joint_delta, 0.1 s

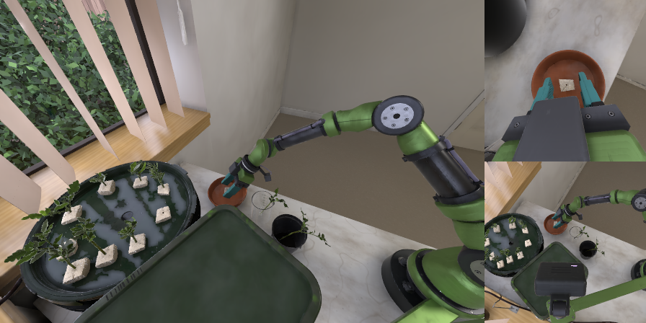R joints -13 52 26 82 14 31 -80, 464 381 743, 12 61 -79, 98 -18 0, 52. Camera 58 471 1253, 69 -26 -67, -35 -94 0

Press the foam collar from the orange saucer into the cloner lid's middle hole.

R500500500500500500500496
